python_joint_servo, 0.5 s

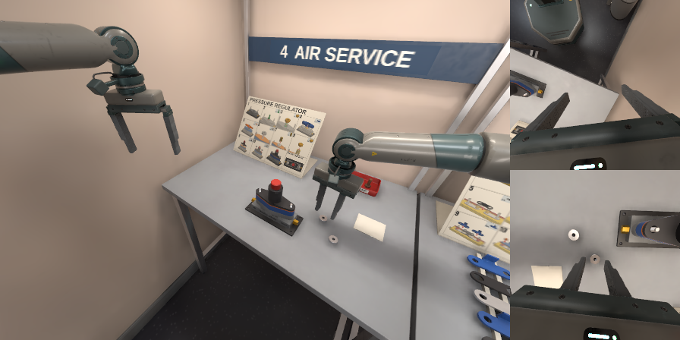R joints 98 41 -104 107 -87 80 -76, 587 -207 902, 0 0 -100, 63 78 0, 46. L joints 130 46 -122 93 117 -88 38, 611 343 1112, 0 0 -100, 0 100 0, 128. Torso joints 664. Base. Camera 143 6 1403, 80 5 -60, 7 -100 0
right.servo_j([1.717, 0.710, -1.821, 1.866, -1.513, 1.388, -1.328])
right.gripper.move(0.046)
left.servo_j([2.275, 0.804, -2.136, 1.618, 2.034, -1.533, 0.668])
left.gripper.move(0.128)
torso.move(0.664)
base.move(0.000, 0.000, 0.000)

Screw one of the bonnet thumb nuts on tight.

right.servo_j([1.664, 0.705, -1.839, 1.860, -1.567, 1.349, -1.317])
